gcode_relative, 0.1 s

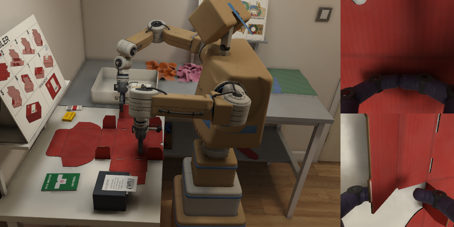R 439 -197 845, 0 36 -93, -1 93 36, 39, tips 0 -28 130, 0 28 130. L 338 38 799, 1 -15 -99, -1 99 -15, 0, tips 0 10 126, 0 -3 128. Base. Camera 297 1190 1680, -6 -85 -52, -100 3 6

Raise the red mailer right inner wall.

T1 G91 G1 X0.2 Y11.8 Z12.8 A1.8 B0.1 C0.0 S39.1
T2 M100 (thumb) 0.0 -4.6 -2.6
T2 M100 (index) 0.0 6.5 -4.7
